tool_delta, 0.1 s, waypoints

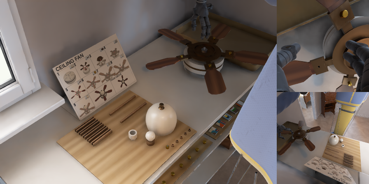R 339 1034 1703, 1 99 -14, 37 -14 -92, 104, tips 0 -64 177, 15 62 178, -15 62 178. Base. Camera 1996, -2 66 75, 100 3 0

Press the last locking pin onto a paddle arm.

R473481494501491531501t500500500i500500500m500500500 B500500500
